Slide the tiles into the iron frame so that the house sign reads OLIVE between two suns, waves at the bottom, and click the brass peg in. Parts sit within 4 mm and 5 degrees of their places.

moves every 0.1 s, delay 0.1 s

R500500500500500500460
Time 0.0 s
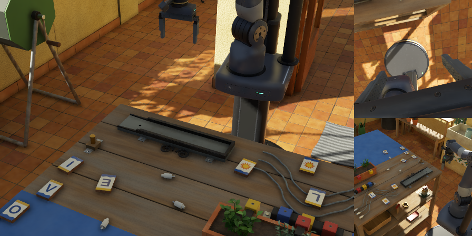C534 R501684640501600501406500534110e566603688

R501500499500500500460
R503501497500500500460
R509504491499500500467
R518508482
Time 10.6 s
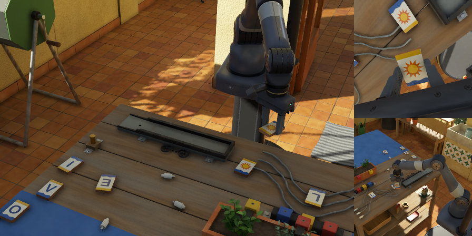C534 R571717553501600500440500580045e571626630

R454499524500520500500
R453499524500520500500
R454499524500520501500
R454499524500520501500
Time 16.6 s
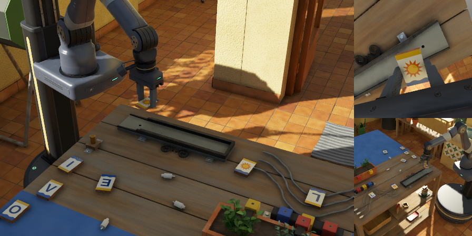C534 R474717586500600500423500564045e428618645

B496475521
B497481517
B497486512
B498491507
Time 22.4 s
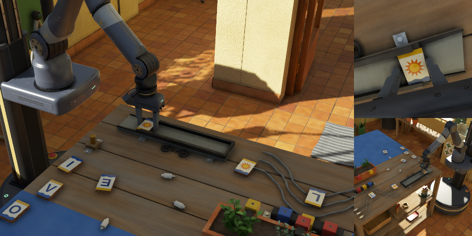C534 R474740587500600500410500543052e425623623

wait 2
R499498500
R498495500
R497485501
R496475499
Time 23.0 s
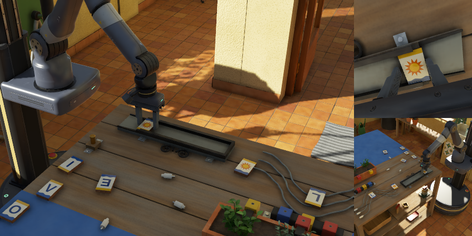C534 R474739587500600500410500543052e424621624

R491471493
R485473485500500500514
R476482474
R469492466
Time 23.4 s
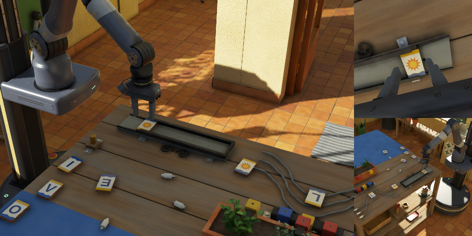C534 R471728583500600500410500543055e418618626

R465498461499501501500
R464499461
R464499461499500501500
R464499460
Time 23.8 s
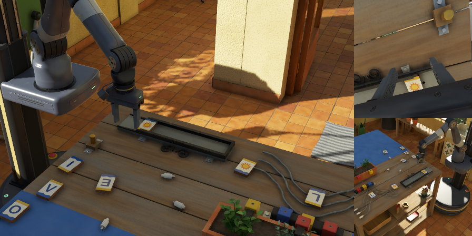C534 R455726565499600499410500544066e411618617

R464500460498500501500
R464500460
R464500461
R464500461
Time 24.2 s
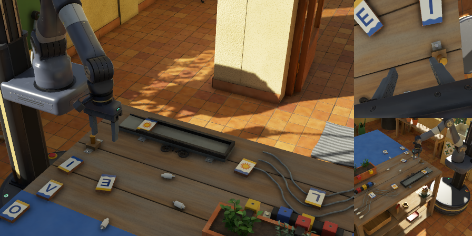C534 R442726549499600498410500544066e407620611

R464499461499501501500
R464499461498501501500
R465500461
R464499460
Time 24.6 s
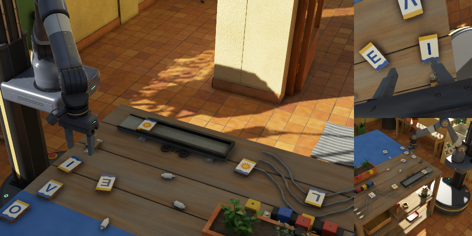C534 R427726532498600497411500545066e401625602

R464499461499500501500
R464499461
R465500462
R465500461498501500500
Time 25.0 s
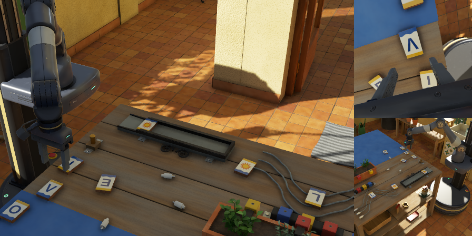C534 R412726514498600496410500545066e395633591

R466499462
R465500462499500501500
R468503466499500501500
R473507470
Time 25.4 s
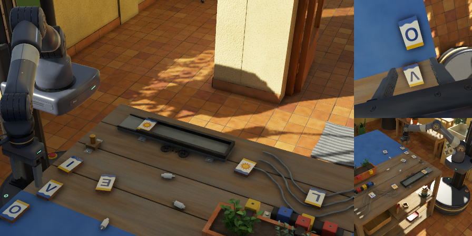C534 R397726496497600495411500545066e388646580

R482512480
R491517490
R497513496
R499508499
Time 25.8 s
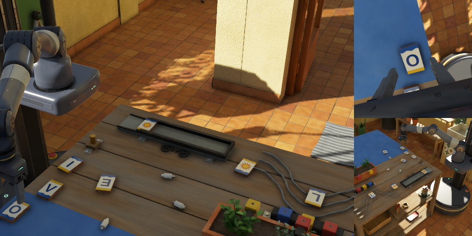C534 R389732486497600495411500545066e385660573

hold
hold
hold
hold
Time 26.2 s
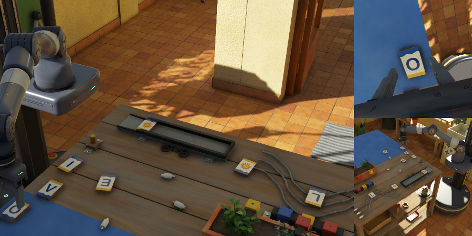C534 R388734486497600494411500545066e385661572

hold
hold
R500499502
R501499502
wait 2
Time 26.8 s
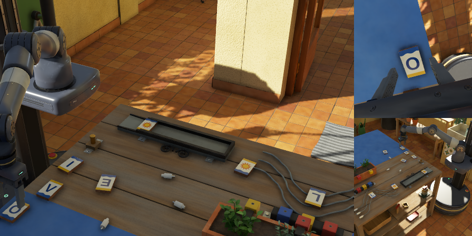C534 R388734486497600494411500545066e385661573

hold
R501501502
R502504502499500500500
R502510502
R502516502
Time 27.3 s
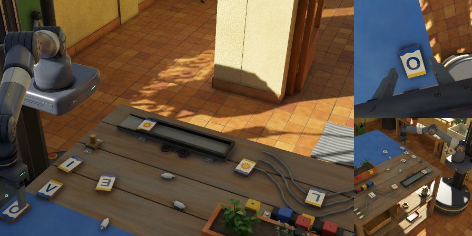C534 R389736487497600494411500545066e385660573

R501518501500499501500
R500516500
R500509500
R500504500
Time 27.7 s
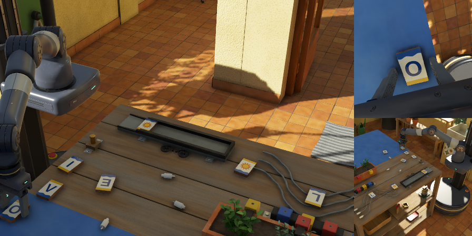C534 R389743486496600494410499545066e385663572

hold
hold
R500498501500500500474
hold
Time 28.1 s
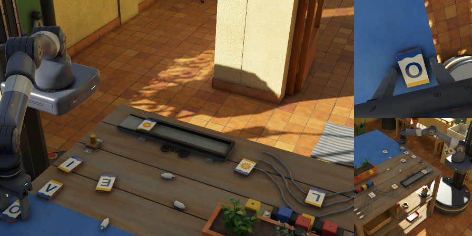C534 R389744486496600494410499545065e385664572

hold
hold
hold
hold
R500499502500500500494
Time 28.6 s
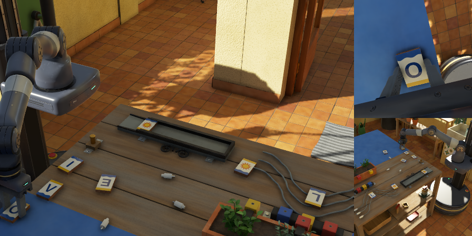C534 R389744486496600494410499545045e385664572

hold
R500499501
hold
hold
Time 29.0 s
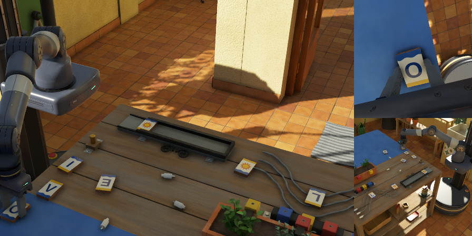C534 R389744486496600494410499545045e385663572

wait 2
R500496501
R500490501
R500477502499499500500
R502468505499497500500
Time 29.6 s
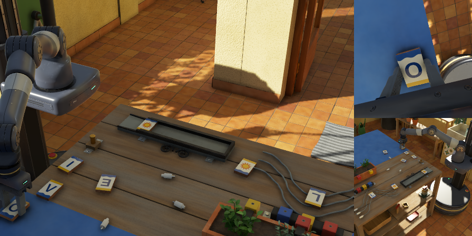C534 R389741486496600494410499544045e385663572

R509465514500489500500
R516468524501481500500
R523479535500472500500
R528490542500465500500
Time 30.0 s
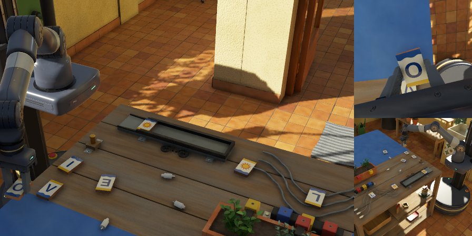C534 R394727494498600493403500524045e387650578

R531496546500462500500
R530498547500461500500
R530500546501461500500
R531500546501461500500
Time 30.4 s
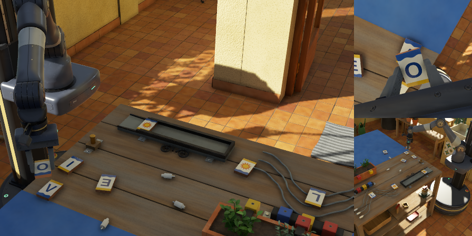C534 R408726516503600493408500460045e392629594

R531499547500461500500
R530499547500461500500
R530499547500461501500
R530499547500461501500
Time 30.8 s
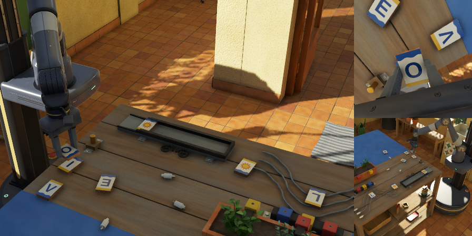C534 R422726537506600496447499415045e396620606

R530499547501461500500
R530500547501461500500
R530500546500462500500
R530499546500461500500
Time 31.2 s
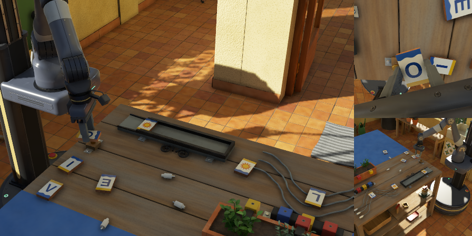C534 R434726558507600500503500400045e400615617

R530499546500461500500
R529499546500462500500
R529499547501461500500
R528500546501462500500
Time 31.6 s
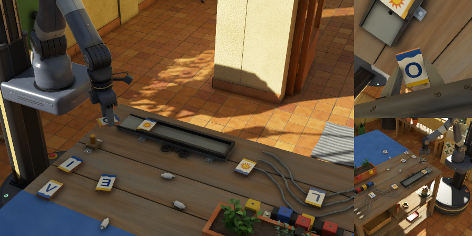C534 R447726578505600504558500419045e404612626

R527503542500464500500
R524506537500469499500
R516513525501479499500
R508518514501488500500
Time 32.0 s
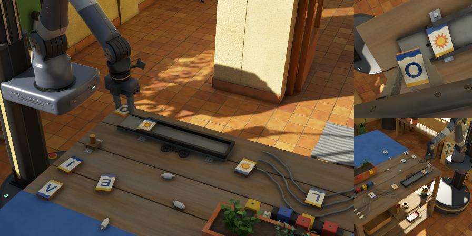C534 R456729594503600506588500453045e409612631

R503515506
R501509501
hold
R499500500
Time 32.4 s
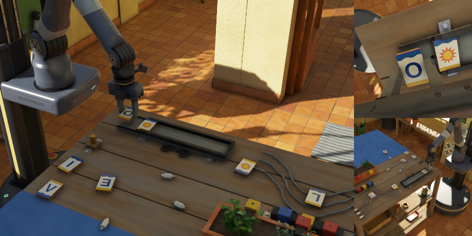C534 R457734596503600507590500456045e412614629

hold
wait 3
R499500499
hold
R499500499
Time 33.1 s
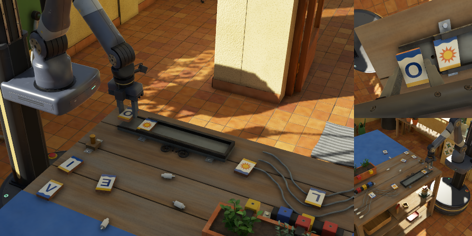C534 R457734596503600507590500456045e412614629

hold
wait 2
R499500500500499500500
R499502500
R499506500
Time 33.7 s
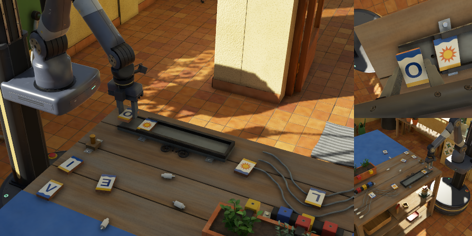C534 R457734595503600507590500457045e412614629

R499509500499500500500
R500510501
R500510501
R499507500
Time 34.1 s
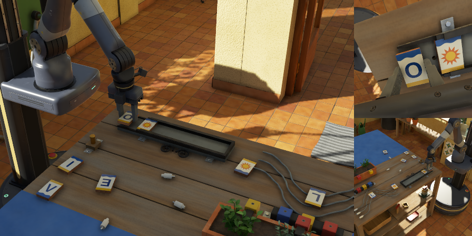C534 R457738595503600506590500457045e414615628

R499504500500500499510
R500501500500500499507
hold
hold
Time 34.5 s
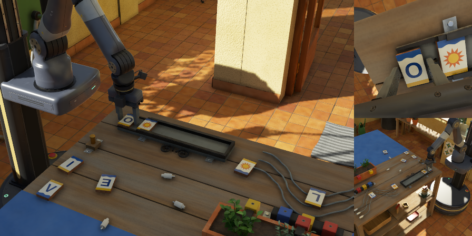C534 R457740595504600506590499457052e415616626

hold
R501499499
R504499498
R511499495
R518499491
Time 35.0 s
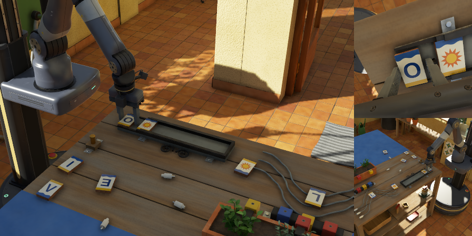C534 R458740595503600506590500457052e416617626

R523500488
R525500487
R524500488
R521499490
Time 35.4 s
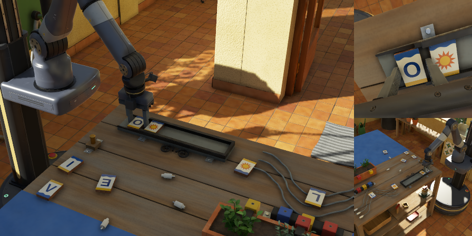C534 R469740590503600506590500457052e422621623

R514499493500500500500
R507499496
hold
R500500500
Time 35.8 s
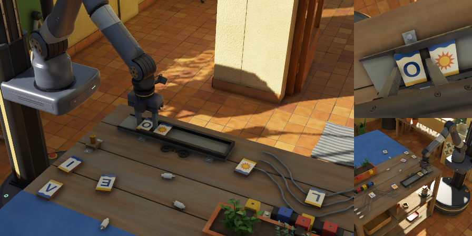C534 R474740587503600506590500457052e424623622

hold
hold
R499498501
R498495501
R497487501
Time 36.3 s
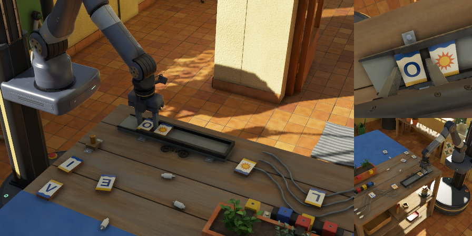C534 R474740587503600506590500457052e424623622

R498477502500499500500
R501467507500497500500
R504461514500494500500
R509463526499490500500
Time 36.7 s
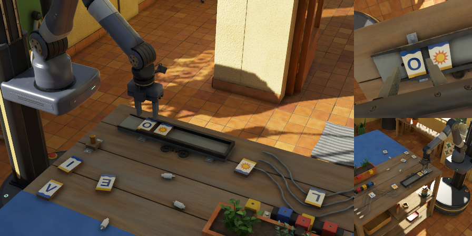C534 R475726590503600506592500461052e419617628

R514470536499486500500
R516482543500483501500
R518492546500481500500
R518497548499480500500
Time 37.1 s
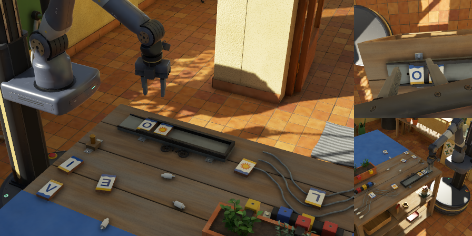C534 R480718606501600505598500481052e417614635

R518499547499481500500
R518500547500481500500
R518500546500481500500
R518499546499481499500
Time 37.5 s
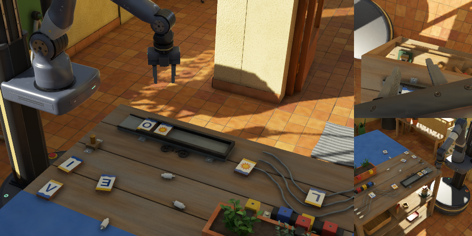C534 R489718629499600504599500515052e421614646

R518499547499481499500
R518500547500481500500
R518500547500481500500
R518499546500481499500
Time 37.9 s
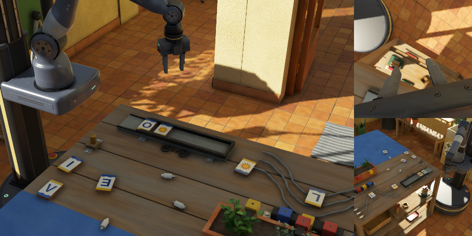C534 R496718647499600502592500540052e424615652

R518499546500481499500
R518499546500481499500
R518500546500481499500
R518499545500481499500
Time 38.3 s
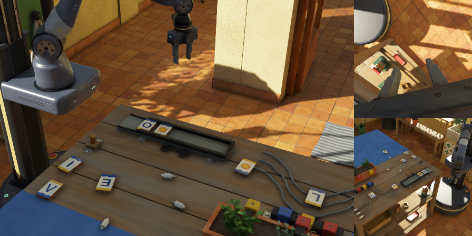C534 R504717668499600501576500564052e429618660

R518499545499482499500
R515499540499484499500
R512500532500487499500
R507499520501491499500
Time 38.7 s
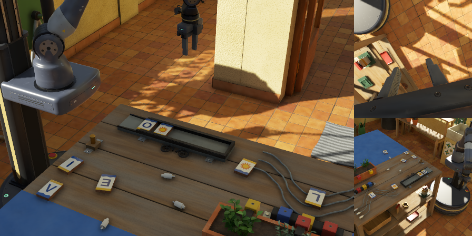C534 R511718687500600500557501582052e435623669

R503499510501496500500
hold
hold
hold
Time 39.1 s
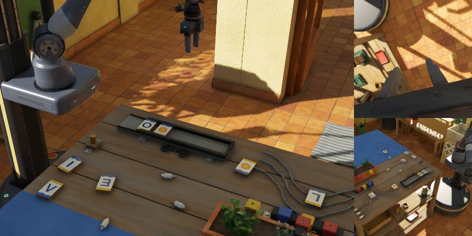C534 R513718691500600500552500585052e437625672

hold
hold
R499499499
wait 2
B498504496
B492515483
B485528466
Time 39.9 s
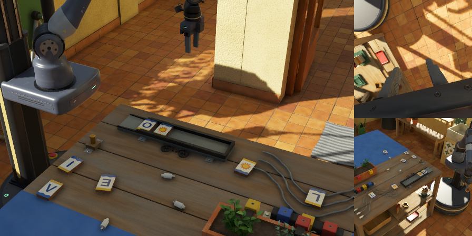C534 R513717690500600501554500584052e437625673

B479539453
B478542450
B480537455
B486526468
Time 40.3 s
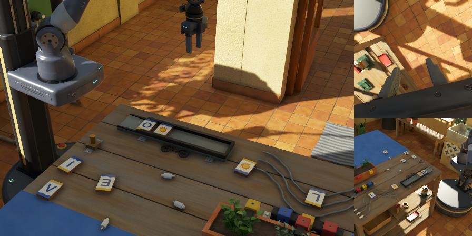C534 R515718689500600500566500576052e438625682

B494512484
B500505494
B503506494
B504512487
